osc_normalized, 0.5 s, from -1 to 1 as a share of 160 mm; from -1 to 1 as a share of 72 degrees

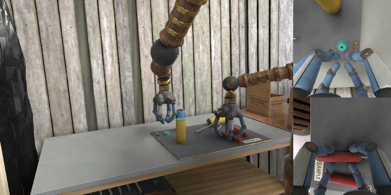R 524 -151 32, 0 0 -100, 83 -55 0, 65, tips 0 -42 178, 42 0 179, 0 42 178, -41 -1 179. L 753 124 93, 0 0 -100, -63 78 0, 27, tips 0 24 177, 21 0 175, 0 -22 176, -23 0 175. Base. Camera -389 669 491, 92 -35 -20, -36 -93 -4

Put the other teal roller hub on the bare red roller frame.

[-0.002, -0.001, 0.001, 0.000, 0.000, 0.000, 0.48, 0.000, 0.035, 0.000, -0.049, 0.000, 0.000, 0.000, -0.040, 0.000, 0.049, 0.002, 0.000, 0.000, 0.000, 0.000, 0.000, 0.000, 0.000, 0.61, 0.000, 0.000, 0.000, 0.000, 0.000, 0.000, 0.000, 0.000, 0.000, 0.000, 0.000, 0.000, 0.000, 0.000, 0.000]
